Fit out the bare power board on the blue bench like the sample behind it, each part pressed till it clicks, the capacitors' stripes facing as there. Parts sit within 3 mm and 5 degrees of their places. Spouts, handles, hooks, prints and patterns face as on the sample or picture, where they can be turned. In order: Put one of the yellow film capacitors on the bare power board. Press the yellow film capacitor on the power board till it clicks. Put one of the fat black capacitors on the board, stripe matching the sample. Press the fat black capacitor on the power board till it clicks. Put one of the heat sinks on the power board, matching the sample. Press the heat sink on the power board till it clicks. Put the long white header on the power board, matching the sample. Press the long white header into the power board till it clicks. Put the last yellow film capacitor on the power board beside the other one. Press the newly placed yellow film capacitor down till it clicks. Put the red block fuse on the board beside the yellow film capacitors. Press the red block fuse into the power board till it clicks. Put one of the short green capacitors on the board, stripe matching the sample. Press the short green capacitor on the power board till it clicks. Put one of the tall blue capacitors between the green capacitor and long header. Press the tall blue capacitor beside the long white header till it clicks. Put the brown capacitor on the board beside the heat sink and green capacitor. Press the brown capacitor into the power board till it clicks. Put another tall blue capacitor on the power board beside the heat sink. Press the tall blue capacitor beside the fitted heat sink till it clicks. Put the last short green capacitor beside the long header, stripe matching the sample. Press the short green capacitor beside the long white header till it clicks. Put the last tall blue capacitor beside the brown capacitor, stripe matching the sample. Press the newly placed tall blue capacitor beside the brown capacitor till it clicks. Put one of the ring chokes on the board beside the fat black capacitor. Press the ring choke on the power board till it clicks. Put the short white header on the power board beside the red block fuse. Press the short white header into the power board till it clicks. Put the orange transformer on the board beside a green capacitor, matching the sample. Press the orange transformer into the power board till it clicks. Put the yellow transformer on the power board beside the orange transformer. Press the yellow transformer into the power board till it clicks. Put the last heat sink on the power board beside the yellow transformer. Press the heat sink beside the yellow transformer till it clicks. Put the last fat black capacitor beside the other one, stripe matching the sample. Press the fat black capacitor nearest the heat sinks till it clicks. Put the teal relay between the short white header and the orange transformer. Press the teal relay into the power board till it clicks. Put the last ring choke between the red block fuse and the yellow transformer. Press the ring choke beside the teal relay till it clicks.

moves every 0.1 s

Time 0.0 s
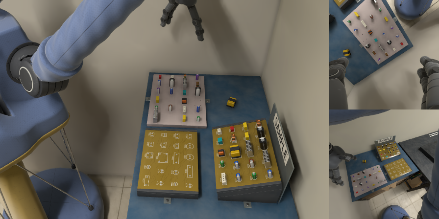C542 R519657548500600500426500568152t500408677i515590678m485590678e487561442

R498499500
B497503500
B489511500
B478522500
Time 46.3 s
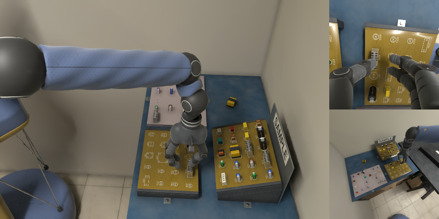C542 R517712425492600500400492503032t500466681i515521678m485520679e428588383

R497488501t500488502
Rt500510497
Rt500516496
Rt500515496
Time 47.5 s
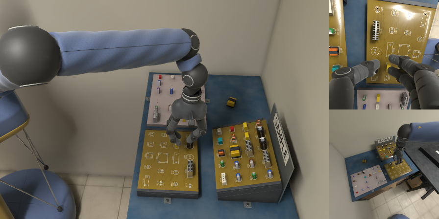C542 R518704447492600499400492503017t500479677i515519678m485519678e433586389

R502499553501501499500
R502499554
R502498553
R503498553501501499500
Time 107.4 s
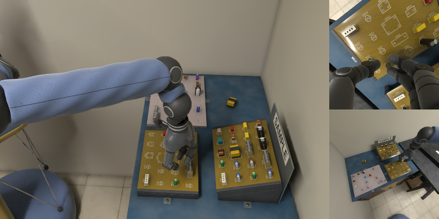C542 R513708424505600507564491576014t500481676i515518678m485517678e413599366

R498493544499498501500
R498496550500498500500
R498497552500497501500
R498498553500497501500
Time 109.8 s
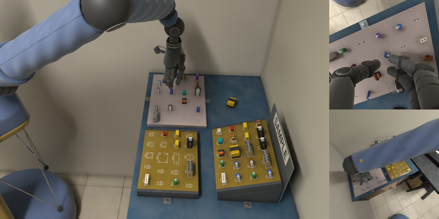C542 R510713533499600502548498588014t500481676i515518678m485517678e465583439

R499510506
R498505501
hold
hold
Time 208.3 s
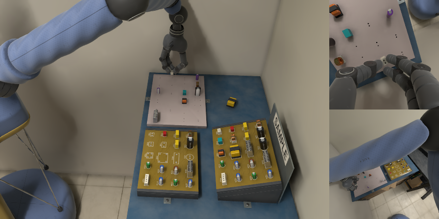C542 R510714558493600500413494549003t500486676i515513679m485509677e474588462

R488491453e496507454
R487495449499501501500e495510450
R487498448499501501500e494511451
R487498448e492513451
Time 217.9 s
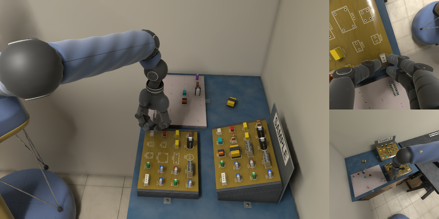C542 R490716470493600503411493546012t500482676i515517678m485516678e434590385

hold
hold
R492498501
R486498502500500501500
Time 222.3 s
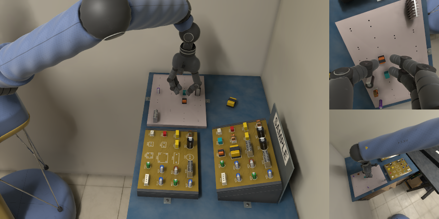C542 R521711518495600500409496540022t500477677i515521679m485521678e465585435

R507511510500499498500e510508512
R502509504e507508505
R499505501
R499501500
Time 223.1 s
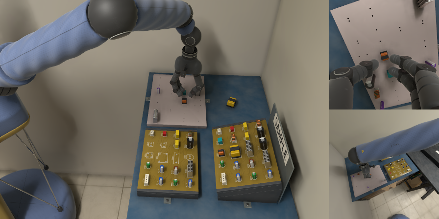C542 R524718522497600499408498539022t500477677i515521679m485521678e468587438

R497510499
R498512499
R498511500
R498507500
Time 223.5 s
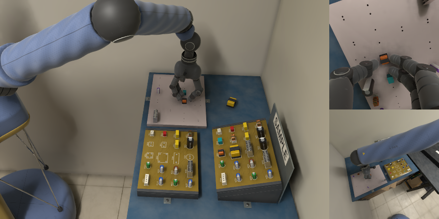C542 R524723522497600499408497539022t500477677i515521679m485521678e470590439

R499503500
hold
hold
R498498500
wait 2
Rt500505500i500494500m500495500
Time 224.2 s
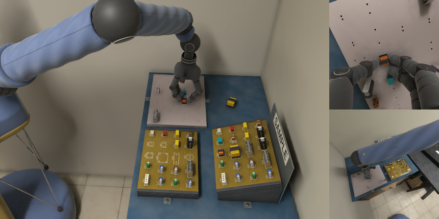C542 R524724522497600499408498539022t500477677i515521679m485521678e470590439

hold
Rt500505500i500494500m500495500
Rt500501499i500498499m500499499
Rt500501499i500498498m500500499
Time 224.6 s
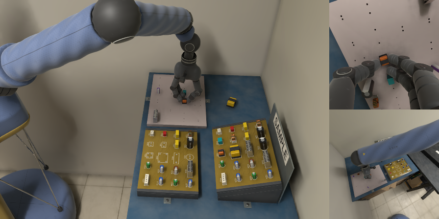C542 R524724522497600499408498539014t500481677i515518679m485516678e470590439

Rt500503499i500496498m500498499
Ri500496499
hold
hold
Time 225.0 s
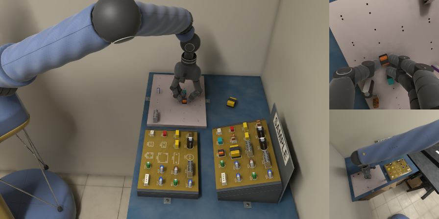C542 R524724522497600499408498539012t500481676i515518679m485515677e470590439

hold
R499496500
R499492500
R498488500
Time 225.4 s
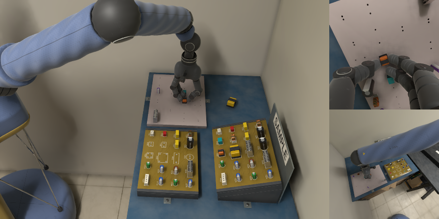C542 R524723522497600499408497539012t500481677i515518679m485514677e470590439

R498485500500501500500
R499487500
R499492500500500500500
hold
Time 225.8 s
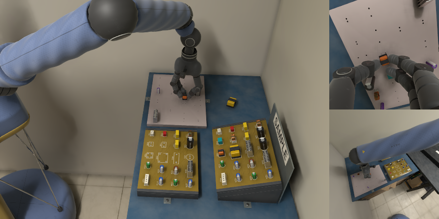C542 R524719522497600500408497540012t500481677i515518679m485514677e468588438

hold
R498494499
R497488497
R494482491
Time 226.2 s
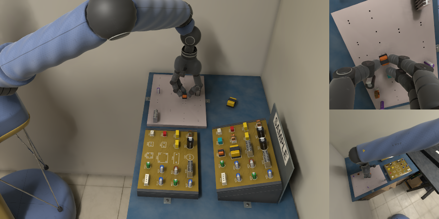C542 R523716521497600500408497540012t500481677i515518679m485514677e467587437

R490480483
R486483471
R483487462
R480492458500501501500
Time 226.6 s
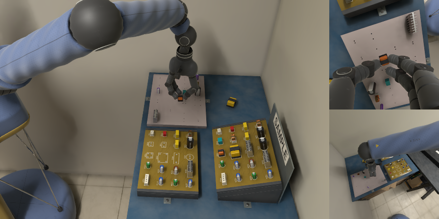C542 R517709507497600500408497540012t500481677i515518679m485514677e461586423

R479496457
R479498458e480503466
R480498459e472483480
R479497458e466472487
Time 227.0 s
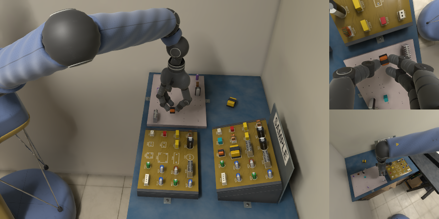C542 R509709489497600501409497540012t500481677i515518679m485514677e450586407

R478496455499501501500e467482479
R478497453e470495471
R479499452
R479499453
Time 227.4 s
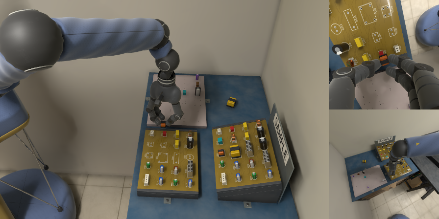C542 R501709471496600501409496541012t500481677i515518679m485514677e434581395

R477499454499501501500
R478500457
R481502460
R484508467e481505483
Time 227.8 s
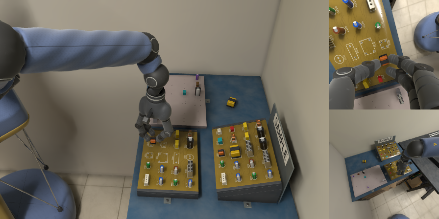C542 R491710450495600501409495542012t500481677i515518679m485514677e419579384

R488512476e491511485
R493514486
R497514495
R499510500
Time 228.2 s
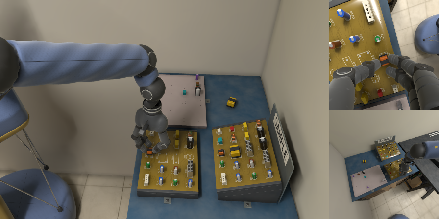C542 R489717444495600500409495542012t500481677i515518679m485514677e417583379

R499503501
R498499501
hold
hold
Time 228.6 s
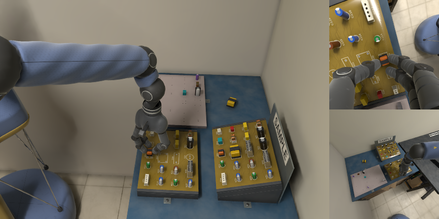C542 R489718444495600500409495542012t500481677i515518679m485514677e417584379

R499500501500501499500
R498502501
R498503500
R499503500
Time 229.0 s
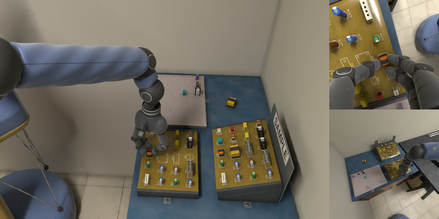C542 R489719445496600500410496543012t500481677i515518679m485514677e418584378

R499502500499498500500
R498500500499495500500
hold
R499498501
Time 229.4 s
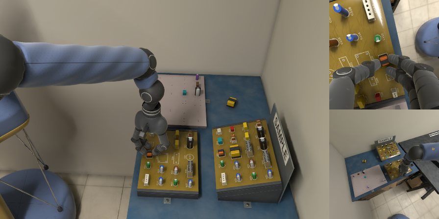C542 R489720445496600499408496539012t500481677i515518679m485514677e419584379

hold
hold
Ri500497499
Rt500501500i500499500
Rt500499500i500501500m500501500
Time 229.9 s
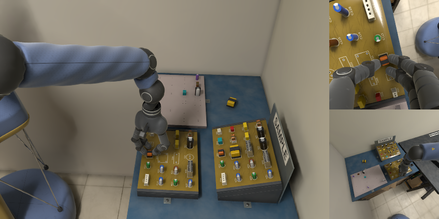C542 R489720445496600499408496539012t500481677i515518679m485514677e419584379

Rt500498500i500502500m500503500
Rt500496500i500503500m500504500
Ri500503500
Rt500498500m500503501
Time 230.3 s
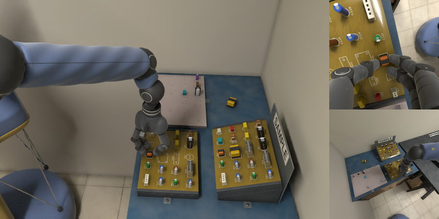C542 R489720445496600499408496539019t500478677i515521679m485518677e419584379

Rm500503501
R498498500i500500499
R498494500
R499489500501500500500m500501500
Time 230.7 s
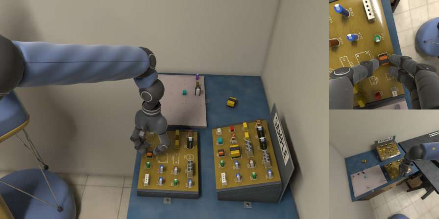C542 R489719445495600499408496539021t500477677i515521678m485520678e418584379

R498485500502500501500m500501500
R497485500502500502500
R497491500
hold
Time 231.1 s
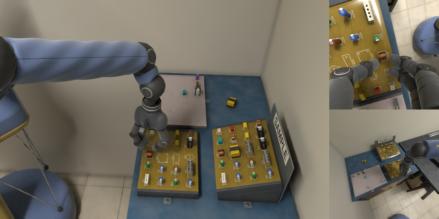C542 R488714445494600501408494539021t500477677i515521678m485521678e416582379

R499499500
hold
R497498500
R490498501501500501500
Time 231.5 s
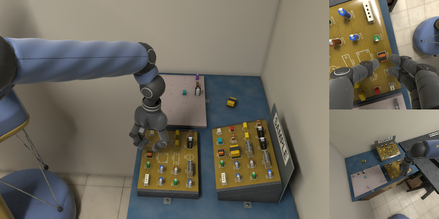C542 R488714445493600502408493539021t500477677i515521678m485521678e415582379

R483498501502500502500
R485499501
R491501501
R496503501
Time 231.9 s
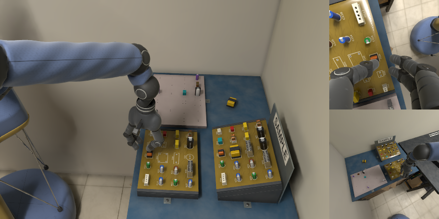C542 R483715445492600503408491539021t500477677i515521678m485521678e413582377

R499503500
R502504498
R504506497
R505510497
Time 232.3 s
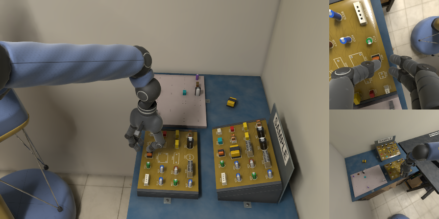C542 R484716445492600503408492539017t500482675i515521678m485521678e414583377

R505513497t500494502
R504516497t500490504
R503517498t500486506
R499516499t500481509
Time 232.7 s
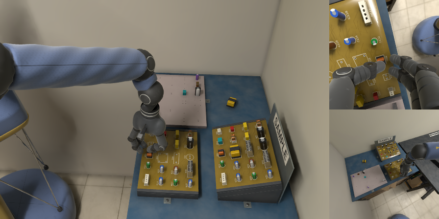C542 R487718443493600503408492539007t500492668i515521678m485521678e416584377

R495513501t500476511
R489504504t500473513
R485496506t500471513
R488490505t500473510
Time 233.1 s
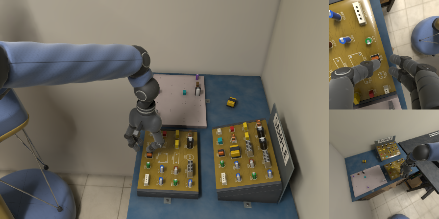C542 R483715445493600503408492538022t500477678i515521678m485521678e413583377

R493486503500500502500t500477506
R497488501
Rt500510497
R498497501t500517495
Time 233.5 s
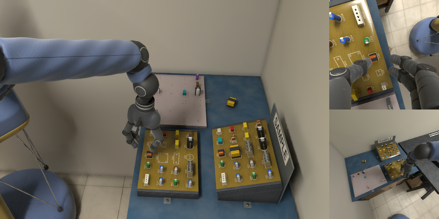C542 R482712445491600503408491539034t500465680i515521678m485521678e411581377

R499498501t500516495
R500498501t500504497i500505500m500505500
R501494502t500496499i500508500m500508500
R504490504i500507500
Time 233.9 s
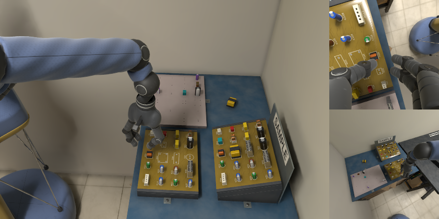C542 R483711446491600503408491539032t500472676i515526678m485526678e412581378

R511488511
R520489518
R529492524500501499500
R535496529
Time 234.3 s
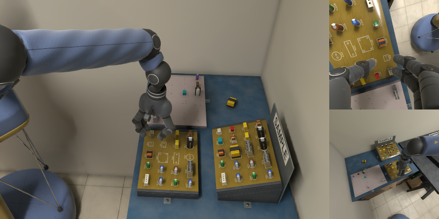C542 R493707455492600503408491539037t500470677i515529678m485529678e420581383

R538498532500501499500
R539498533e541507528
R538498532500501498500
R537498532e538513525
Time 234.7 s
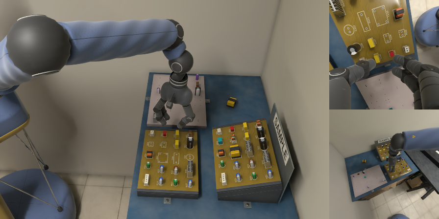C542 R509707467492600502409492541037t500470677i515529678m485529678e437583395

R535499530500501498500e537515524
R534499528e532510527
R533498528
R533498529500501498500
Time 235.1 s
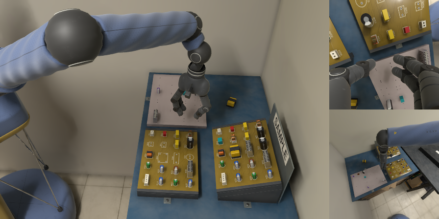C542 R527707482493600502409493542037t500470677i515529678m485529678e451586408

R535498529
R535498529500501498500
R535498529
R537498530
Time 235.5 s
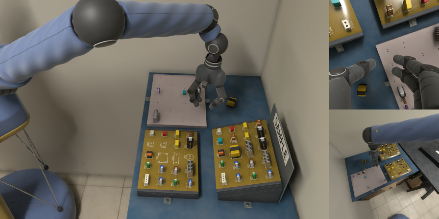C542 R543707495494600501410494543037t500470677i515529678m485529678e462586426

R538498532500501497500
R539498533
R538498532
R536500530500501498500e522516544
